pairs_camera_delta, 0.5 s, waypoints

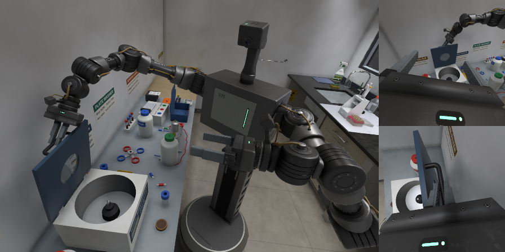R -484 55 696, -30 95 -11, -95 -31 -10, 12. L 32 42 473, -95 -18 27, 30 -21 93, 110. Base. Camera 940, 7 -83 -56

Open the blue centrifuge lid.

R: position x=-50 y=+1 z=+3 rotation rx=-0.7 ry=+4.0 rz=-6.1 grip=-12 | L: position x=-2 y=+2 z=-1 rotation rx=+0.1 ry=+0.1 rz=+0.0 | base forward=+0 left=+0 turn_left=+0.0
